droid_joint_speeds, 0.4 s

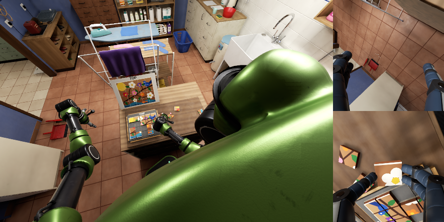R joints -12 -17 99 -47 -66 -102, 397 -250 75, 7 -12 -99, -60 79 -14, 44, tips 0 -29 145, 12 31 147, -12 31 147. L joints 0 37 56 0 -104 0, 727 221 214, 48 0 -88, -88 0 -48, 126, tips 0 75 145, 12 -74 147, -12 -74 147. Torso joints 830. Base. Head -37 61. Camera 86 -39 987, 38 -29 -88, -60 -80 0

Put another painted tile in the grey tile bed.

[-0.19, 0.09, -0.16, 0.09, 0.54, -0.46, 0.77, 0.000, 0.000, 0.000, 0.000, 0.000, 0.000, 0.000, 0.000, 0.000, 0.00, 0.00, 0.00, 0.00, 0.00, 0.00, 0.00, 0.000, 0.000, 0.000, 0.000, 0.000, 0.000, 0.000, 0.000, 0.000, 0.000, 0.000, 0.000, 0.000, 0.00, 0.00]
